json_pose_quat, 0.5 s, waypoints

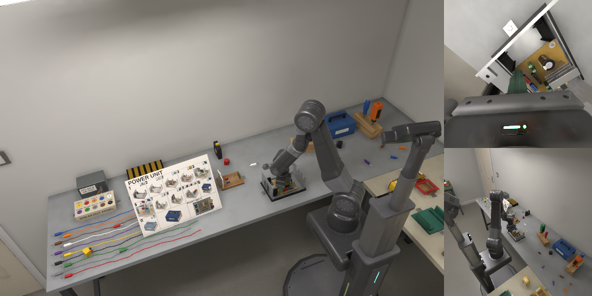R 354 173 46, 0 0 -100, 82 -58 0, 0. Base. Camera -723 775 1470, 71 -20 -67, -34 -94 -8
{"arm": {"position": [0.354, 0.173, 0.046], "rotation": [0.000, 0.888, 0.460, 0.001], "gripper": 0.000}, "base": [0.000, 0.000, 0.000]}

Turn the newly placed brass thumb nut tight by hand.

{"arm": {"position": [0.354, 0.173, 0.048], "rotation": [0.001, 0.813, 0.583, 0.000]}}
